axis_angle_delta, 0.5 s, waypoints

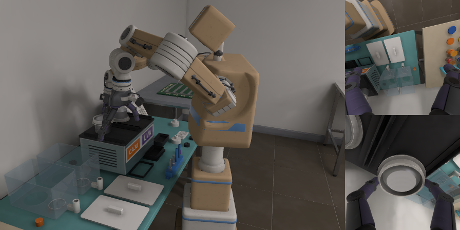R 594 -213 278, 25 9 -97, -34 94 0, 96, tips 0 -59 146, 0 54 147. L 348 332 471, 7 -4 -100, 42 91 0, 126, tips 0 94 133, 0 -94 134. Base. Camera 115 1167 868, 7 -93 -37, -100 -8 3

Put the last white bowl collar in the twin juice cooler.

right position: 0.0 0.0 -4.9; rotation: 0.73 0.43 -0.53 0.5; gripper: 8.1; thumb: 0.0 1.1 0.1; index: 0.0 -1.5 0.0
left position: 0.0 0.0 0.0; rotation: 0.32 0.14 -0.94 0.7; index: 0.0 0.1 0.0
base: 0.0 0.1 0.0
